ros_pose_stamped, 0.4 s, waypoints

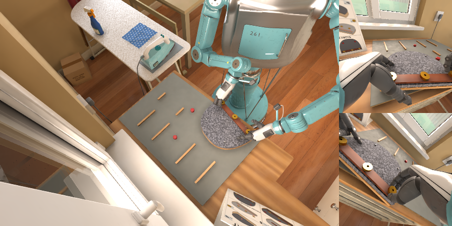R 381 -124 69, 0 1 -100, 81 -59 -1, 21, tips 14 28 124, 24 64 125, 6 63 125. L 503 13 57, -36 -60 -72, -89 46 5, 71, tips 15 13 123, 15 -104 124, 6 -43 74. Base. Camera 967 -115 1043, -42 -24 -88, -29 95 -12
right_pose: {position: {x: 0.3805, y: -0.1242, z: 0.0693}, orientation: {x: -0.891, y: -0.453, z: -0.004, w: 0.006}}
right_gripper: {position: 0.0207}
right_thumb: {thumb_x: 0.0141, thumb_y: 0.0277, thumb_z: 0.1242}
right_index: {index_x: 0.0237, index_y: 0.0636, index_z: 0.1249}
right_middle: {middle_x: 0.0055, middle_y: 0.0633, middle_z: 0.1249}
left_pose: {position: {x: 0.5034, y: 0.0127, z: 0.0572}, orientation: {x: 0.489, y: -0.787, z: 0.174, w: 0.334}}
left_gripper: {position: 0.0710}
left_thumb: {thumb_x: 0.0148, thumb_y: 0.0126, thumb_z: 0.1226}
left_index: {index_x: 0.0153, index_y: -0.1040, index_z: 0.1243}
left_middle: {middle_x: 0.0062, middle_y: -0.0428, middle_z: 0.0743}
base: {forward: 0.0000, left: 0.0000, turn_left: 0.000}

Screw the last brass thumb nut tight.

right_pose: {position: {x: 0.3808, y: -0.1253, z: 0.0683}, orientation: {x: -0.792, y: -0.610, z: 0.000, w: 0.004}}
right_gripper: {position: 0.0273}
right_thumb: {thumb_x: 0.0163, thumb_y: 0.0248, thumb_z: 0.1243}
right_index: {index_x: 0.0236, index_y: 0.0678, index_z: 0.1249}
right_middle: {middle_x: 0.0055, middle_y: 0.0672, middle_z: 0.1249}
left_pose: {position: {x: 0.5004, y: 0.0137, z: 0.0463}, orientation: {x: 0.489, y: -0.783, z: 0.168, w: 0.344}}
left_gripper: {position: 0.0729}
left_thumb: {thumb_x: 0.0148, thumb_y: 0.0127, thumb_z: 0.1226}
left_index: {index_x: 0.0154, index_y: -0.1059, index_z: 0.1233}
left_middle: {middle_x: 0.0059, middle_y: -0.0457, middle_z: 0.0804}
base: {forward: 0.0001, left: 0.0001, turn_left: 0.000}
